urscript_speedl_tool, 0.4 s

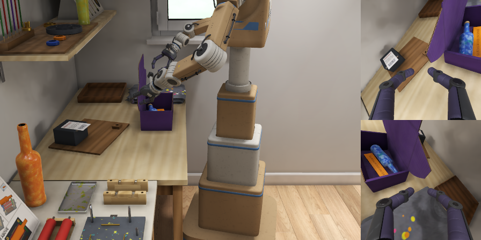R -138 624 2181, -62 60 -50, -77 -34 54, 28, tips 0 -23 146, 0 22 147. L -198 632 1662, -59 63 50, 79 34 50, 28, tips 0 23 146, 0 -22 147. Base. Camera 833, 0 40 92, 100 1 0

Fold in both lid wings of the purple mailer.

speedl(in_tool([0.012, 0.083, 0.083, 0.05, -0.04, -0.04]), a=5) # right
rq_move(199) # right
set_thumb([0.000, 0.000, 0.000]) # right
set_index([0.000, 0.000, 0.000]) # right
speedl(in_tool([-0.001, 0.000, -0.001, 0.00, 0.00, -0.01]), a=5) # left
rq_move(197) # left
set_thumb([0.000, 0.000, 0.000]) # left
set_index([0.000, 0.000, 0.000]) # left
set_base([0.000, 0.000, 0.000])
